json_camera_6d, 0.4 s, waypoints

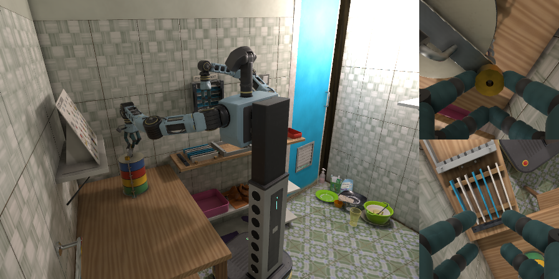R -21 -235 1599, 5 93 36, 8 36 -93, 22, tips 19 -19 131, 19 19 131, -19 19 131, -19 -19 131. L -454 27 1518, 5 93 37, -78 -20 60, 20, tips 19 18 130, 19 -18 131, -19 -5 126, -19 5 126. Base. Camera 817, -5 -93 -37
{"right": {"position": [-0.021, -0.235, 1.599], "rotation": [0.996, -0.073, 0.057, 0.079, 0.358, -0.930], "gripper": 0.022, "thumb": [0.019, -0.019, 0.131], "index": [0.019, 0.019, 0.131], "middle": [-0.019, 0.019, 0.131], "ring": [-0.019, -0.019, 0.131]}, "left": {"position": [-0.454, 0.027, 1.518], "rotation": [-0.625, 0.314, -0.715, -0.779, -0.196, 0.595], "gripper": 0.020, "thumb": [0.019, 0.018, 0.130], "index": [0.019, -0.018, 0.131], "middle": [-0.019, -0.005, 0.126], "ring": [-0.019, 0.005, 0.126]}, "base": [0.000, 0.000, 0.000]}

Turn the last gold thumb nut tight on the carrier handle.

{"right": {"position": [-0.020, -0.235, 1.599], "rotation": [0.996, -0.070, 0.054, 0.075, 0.358, -0.931], "gripper": 0.023, "thumb": [0.019, -0.020, 0.131], "index": [0.019, 0.019, 0.131], "middle": [-0.019, 0.019, 0.131], "ring": [-0.019, -0.020, 0.131]}, "left": {"position": [-0.459, 0.025, 1.519], "rotation": [-0.414, 0.353, -0.839, -0.909, -0.111, 0.401], "gripper": 0.024, "thumb": [0.020, 0.021, 0.130], "index": [0.019, -0.021, 0.131], "middle": [-0.019, -0.008, 0.126], "ring": [-0.019, 0.009, 0.126]}, "base": [0.000, 0.000, -0.001]}
